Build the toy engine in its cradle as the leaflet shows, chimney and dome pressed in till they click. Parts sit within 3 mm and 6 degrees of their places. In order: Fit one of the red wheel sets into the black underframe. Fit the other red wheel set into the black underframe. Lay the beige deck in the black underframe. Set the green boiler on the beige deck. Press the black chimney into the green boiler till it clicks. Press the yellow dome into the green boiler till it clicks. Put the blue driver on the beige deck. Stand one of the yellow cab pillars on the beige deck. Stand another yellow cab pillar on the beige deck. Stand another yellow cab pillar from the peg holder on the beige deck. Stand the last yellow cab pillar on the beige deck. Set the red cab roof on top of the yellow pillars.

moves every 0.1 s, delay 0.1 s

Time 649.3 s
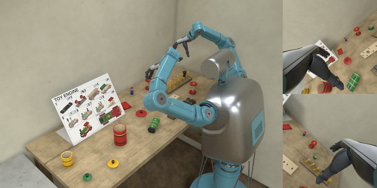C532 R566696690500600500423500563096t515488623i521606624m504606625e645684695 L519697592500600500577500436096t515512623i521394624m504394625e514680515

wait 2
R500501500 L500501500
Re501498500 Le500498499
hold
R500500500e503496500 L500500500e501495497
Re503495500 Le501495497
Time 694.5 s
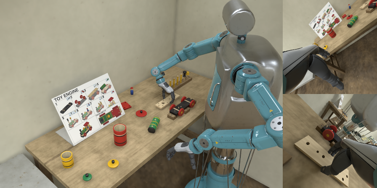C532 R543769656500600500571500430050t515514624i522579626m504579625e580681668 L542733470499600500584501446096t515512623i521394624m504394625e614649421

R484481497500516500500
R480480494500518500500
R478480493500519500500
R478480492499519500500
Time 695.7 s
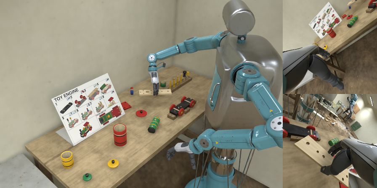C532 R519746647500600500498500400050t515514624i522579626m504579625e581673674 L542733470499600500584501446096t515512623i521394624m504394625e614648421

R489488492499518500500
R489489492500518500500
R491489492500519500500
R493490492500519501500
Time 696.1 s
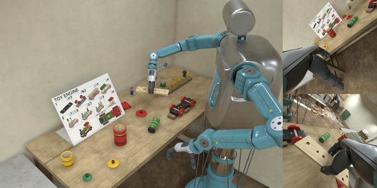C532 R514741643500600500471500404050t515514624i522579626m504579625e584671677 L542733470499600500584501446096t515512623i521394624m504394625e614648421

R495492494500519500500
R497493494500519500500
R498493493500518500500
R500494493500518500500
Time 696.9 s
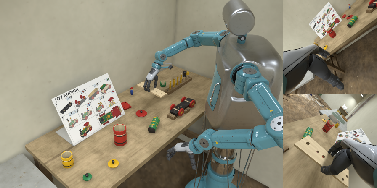C532 R514736638500600500425500434050t515514624i522579626m504579625e592665683 L542733470499600500584501446096t515512623i521394624m504394625e614648421

R509499495500519500500
R511500494500519500500
R512501495500519500500
R513501495500519500500
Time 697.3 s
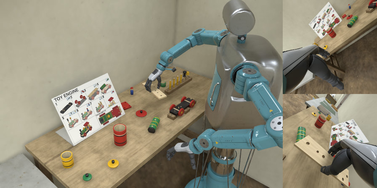C532 R518736636500600500410500457050t515514624i522579626m504579625e596665685 L542733470499600500584501446096t515512623i521394624m504394625e614648421

R515503496500519500500
R517503496500519500500
R519505496500519500500
R521506496500519500500
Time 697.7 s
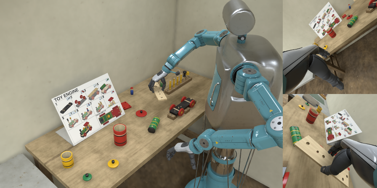C532 R526738634500600500401500483050t515514624i522579626m504579625e601667686 L542733470499600500584501446096t515512623i521394624m504394625e614648421

R522506497499519500500
R524507497500519500500
R525508497500519500500
R527509497500518500500
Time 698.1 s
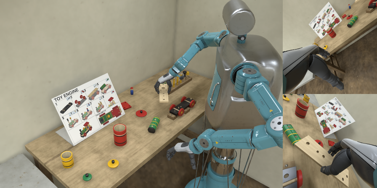C532 R536741633500600500401500511050t515514624i522579626m504579625e604671685 L542733470499600500584501446096t515512623i521394624m504394625e614648421

R529511498500518500500
R530512498500519500500e504511496
R531513499500519500500t501527495
R532513499500518500500
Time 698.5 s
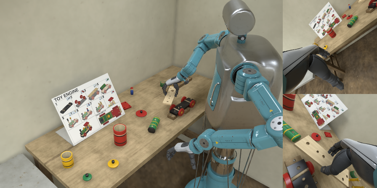C532 R548745632499600500407499538050t515514624i522579626m504579625e607676684 L542733470499600500584501446096t515512623i521394624m504394625e614648421

R533514499500518499500
R531514499500519499500
R527513499500517499500
R522512500500514500500
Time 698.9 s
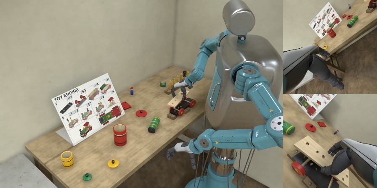C532 R561751632500600500421500561050t515513624i522578626m504579625e611682681 L542733470499600500584501446096t515512623i521394624m504394625e614648421

R515511500500509500500
R510509500501505499500
R505507500
R501505500
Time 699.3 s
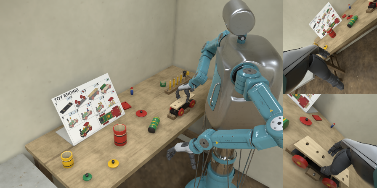C532 R566755632500600500427500568050t515513625i522578626m504579625e612686679 L542733470499600500584501446096t515512623i521394624m504394625e614648421

hold
hold
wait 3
R500504500499501501500
R500509500
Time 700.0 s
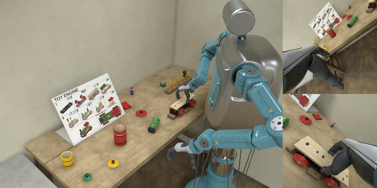C532 R566756632500600500427500568050t515513625i522578626m504579625e612686679 L542733470499600500584501446096t515512623i521394624m504394625e614648421

R501512500
R501511500
R500510500e498502498
R500509500t503528494i499483497e497502498
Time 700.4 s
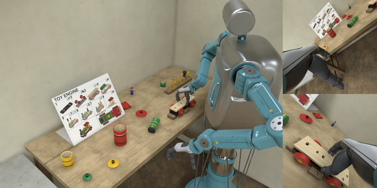C532 R566761632500600499427500568050t515513624i522578626m504579625e612688678 L542733470499600500584501446096t515512623i521394624m504394625e614648421

R500507500
R500505500
hold
hold
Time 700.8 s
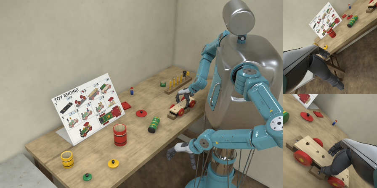C532 R566763632499600499427500568050t515513624i521578626m504579625e612688677 L542733470499600500584501446096t515512623i521394624m504394625e614648421

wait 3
R500501500t501514498i499491499m500495499
Rt499500500i500499500m500499500
Rt500499500i500501500m500501500
Rt500499500i500502500m500502500
Rt500499500i500502500m500502500
Rt500498500i500503500m500503500
Rt500493500i500507500m500507500
Rt500495500m500506500
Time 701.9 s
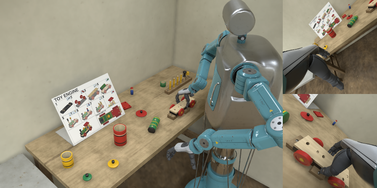C532 R566764632500600499427500568058t515509624i521582626m504583625e612688677 L542733470499600500584501446096t515512623i521394624m504394625e614648421

hold
Rt501500500m500501500
hold
Rt500501500
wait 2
R500493500t500498500i500502500m500502500
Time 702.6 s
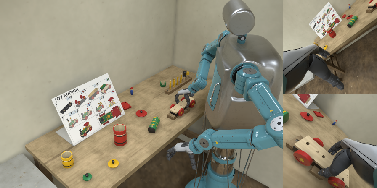C532 R566763632500600499427500568067t515506624i521587626m504588625e612688677 L542733470499600500584501446096t515512623i521394624m504394625e614648421

R500485500
R500477500
R497474499
R485480492
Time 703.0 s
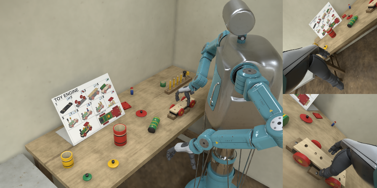C532 R566756632499600499427500568070t515504624i521589626m504589625e612686679 L542733470499600500584501446096t515512623i521394624m504394625e614648421

R471490484500498500500
R461501477500496500500e471518481
R458507473500495500500e468518477
R457510472500494500500e469517475
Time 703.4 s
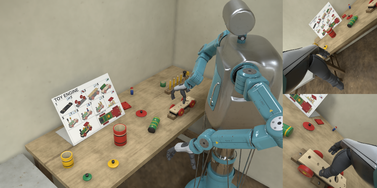C532 R553754625499600499425500566070t515504624i521589626m504589625e601692672 L542733470499600500584501446096t515512623i521394624m504394625e614648421

R458510471500493500500e471515474
R459510470500493501500e471513473
R459508469500492501500
R460507468500491500500
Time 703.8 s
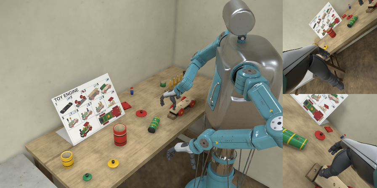C532 R538757614500600500419500559070t515504624i521589626m504589625e592697663 L542733470499600500584501446096t515512623i521394624m504394625e614648421

R462506466500490500500
R464503464500489501500
R468499462500488500500e475499471
R478494464500488500500e478496477
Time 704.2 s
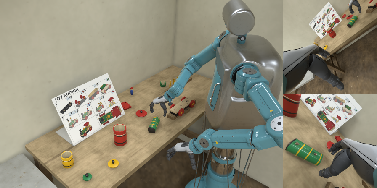C532 R520760597500600500411500545070t515504624i521589626m504589625e578699647 L542733470499600500584501446096t515512623i521394624m504394625e614648421

R488492468500489501500e485496483
R496496479499492501500
R501501489
R502503496
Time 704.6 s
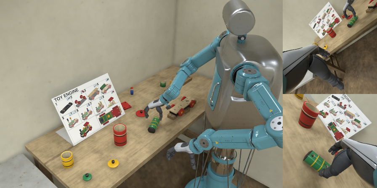C532 R515758586500600500405500532070t515504624i521589626m504589625e574698642 L542733470499600500584501446096t515512623i521394624m504394625e614648421

R501503498500500500500
R500502500
hold
hold
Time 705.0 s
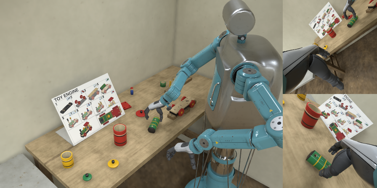C532 R516759585500600500405500532070t515504624i521589626m504589625e574699641 L542733470499600500584501446096t515512623i521394624m504394625e614648421

hold
hold
R500507501
R500515502
R500518502
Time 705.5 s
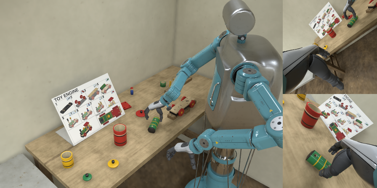C532 R516761585500600500405500532070t515504624i521589626m504589625e575699641 L542733470499600500584501446096t515512623i521394624m504394625e614648421

R500517501
R500516500
R501514499
R500510500
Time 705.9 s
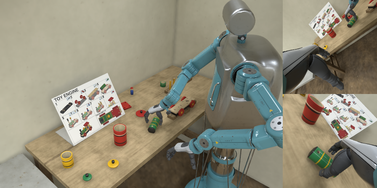C532 R516768586500600500405500532070t515504624i521589626m504589625e576701639 L542733470499600500584501446096t515512623i521394624m504394625e614648421

R500506500
hold
hold
hold
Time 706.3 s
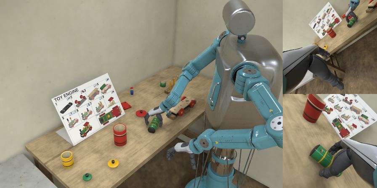C532 R516770586500600500405500532070t515504624i521589626m504589625e576702638 L542733470499600500584501446096t515512623i521394624m504394625e614648421

Rt500505500i500496500m500495500
hold
Rt500505500i500496500m500495500
Rt500504500i500496500m500495500
Rt500504500i500496500m500495500
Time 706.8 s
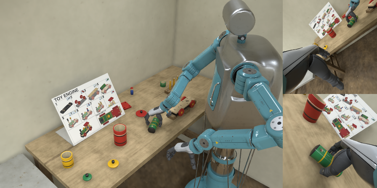C532 R516770586500600500405500532059t515510624i521584626m504583625e576702638 L542733470499600500584501446096t515512623i521394624m504394625e614648421

Rt500504500i500496500m500495500
Rt500504500i500495500m500495500
Rt500504500i500495500m500495500
Rt500504500i500495500m500495500
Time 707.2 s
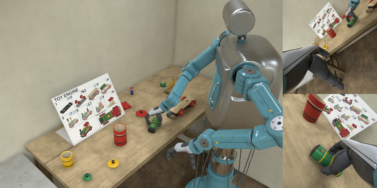C532 R516770586500600500405500532048t515514624i521578626m504577625e576702638 L542733470499600500584501446096t515512623i521394624m504394625e614648421

Rt500499500i500494500m500495500
Ri500494500m500500499
Rt500501500i500499500m500499500
Rt500511499i500497499m500498499
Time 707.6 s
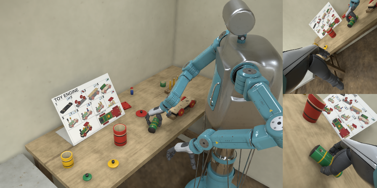C532 R516770586500600500405500532047t515513625i521574626m504575625e576702638 L542733470499600500584501446096t515512623i521394624m504394625e614648421

Rt501519497i500492498m500494499
Rt501522496i499488497m500493498
Rt501520496m500492498
Rt501521496i499487497m500491498
hold
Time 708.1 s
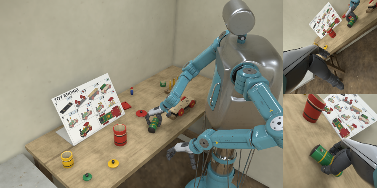C532 R516770586500600500405500532043t515516624i521574625m504574625e576702638 L542733470499600500584501446096t515512623i521394624m504394625e614648421

hold
R500492500
R501483501
R508476508500502500500e499493516
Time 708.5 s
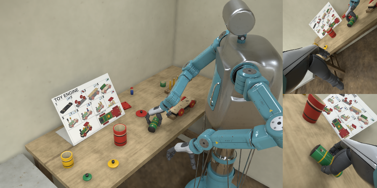C532 R516767586500600500405500532043t515516624i520573625m504574625e576701640 L542733470499600500584501446096t515512623i521394624m504394625e614648421

R516473517500504500500
R524473526500506500500
R531476531500509499500
R535479534500511499500
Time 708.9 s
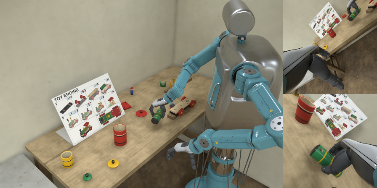C532 R525756596500600499409500540043t515516624i520573625m504574625e581699651 L542733470499600500584501446096t515512623i521394624m504394625e614649421

R536482535500512499500e522493530
R537485535500512500500e523491529
R539487534500512500500e526491527
R540490534500513499500e528491526
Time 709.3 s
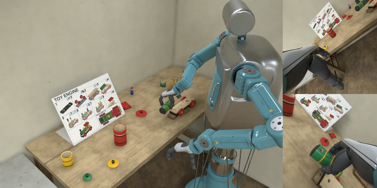C532 R541749610499600499417500555043t515516624i520573625m504574625e591695664 L542733470499600500584501446096t515512623i521394624m504394625e614648421

R540494534501512499500e529490524
R537500529501510499500e527490521
R531506523500507499500
R519511514500504500500
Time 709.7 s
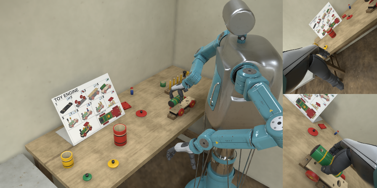C532 R556749623500600499426500567043t515516624i520573625m504574625e602691673 L542733470499600500584501446096t515512623i521394624m504394625e614648421

R509512506
R502509501
R500505500
hold
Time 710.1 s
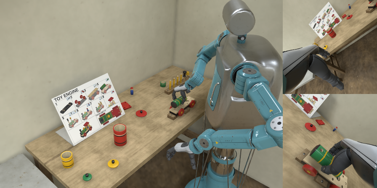C532 R558753624500600499426500568043t515516624i520573625m504574625e605691674 L542733470499600500584501446096t515512623i521394624m504394625e614648421

hold
R500500500
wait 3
R500504500500499499500
R500509499501499498500
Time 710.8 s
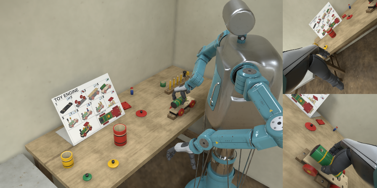C532 R558753624500600499426500567043t515516624i520573625m504574625e605691674 L542733470499600500584501446096t515512623i521394624m504394625e614648421

R500510499
R500509500
R500506500
R500504500
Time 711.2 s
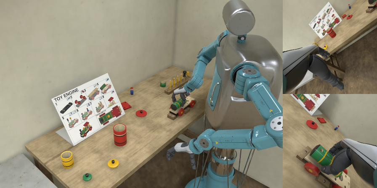C532 R558757624501600500426501567043t515516624i520573625m504574625e605693672 L542733470499600500584501446096t515512623i521394624m504394625e614648421

R500502500
Rt500521496i500488498
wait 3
Rt500511499i500494499m500496499
Rt501500500i499500500m500499500
Rt500499500i500501500m500501500
Rt500499500i500502500m500502500
Rt500499500i500502500m500502500
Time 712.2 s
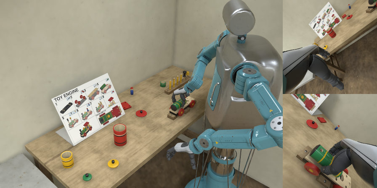C532 R558758624501600500426501567047t515514625i521576625m504576625e605693672 L542733470499600500584501446096t515512623i521394624m504394625e614648421

Rt500498500i500503500m500503500
Rt500493500i500508500m500508500
Rt500495500
Rt500498500
hold
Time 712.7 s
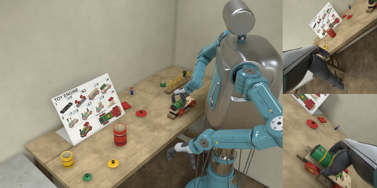C532 R558758624501600500426501567060t515509625i521583625m504583625e605693672 L542733470499600500584501446096t515512623i521394624m504394625e614648421

hold
hold
R500493500
R500484500
R500476500i501500500
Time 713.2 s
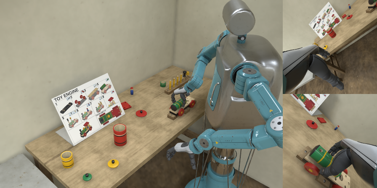C532 R558755624501600500426501567060t515509625i521584625m504584625e605692673 L542733470499600500584501446096t515512623i521394624m504394625e614648421

R500472502
R499474512500500499500e498482513
R498478525500501499500
R501489539500505500500
